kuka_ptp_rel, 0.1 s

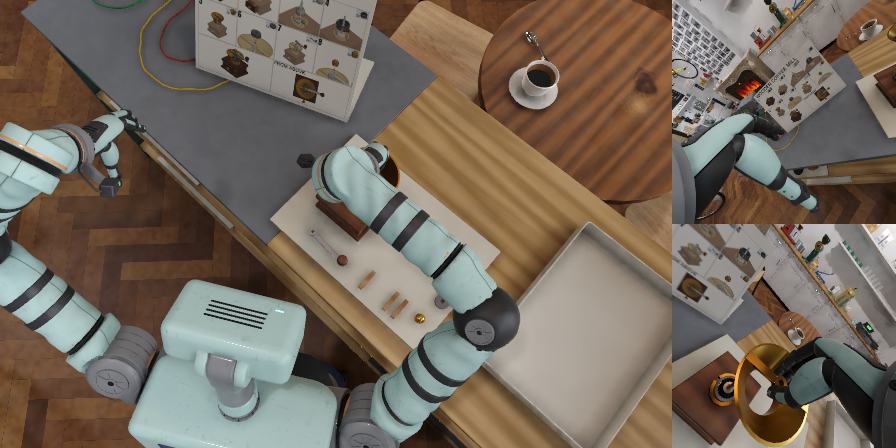R joints 157 60 -103 95 -116 111 -129, 555 -130 238, -1 0 -100, 89 -45 -1, 12, tips 12 26 104, 18 49 105, 3 52 105. L joints 153 83 -69 95 160 -143 105, 445 247 371, 0 0 -100, -100 0 0, 81, tips 13 10 103, 18 -89 104, 3 -90 105. Torso joints 104. Base. Camera 184 -149 1073, 30 6 -95, 22 -98 0

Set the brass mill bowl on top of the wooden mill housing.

R: PTP_REL {A1 -1.73, A2 -0.53, A3 -0.01, A4 1.43, A5 -0.84, A6 -1.00, A7 2.97}
R: GRIP(0.0)
L: PTP_REL {A1 0.08, A2 -0.15, A3 -0.06, A4 -0.04, A5 0.02, A6 -0.03, A7 0.11}
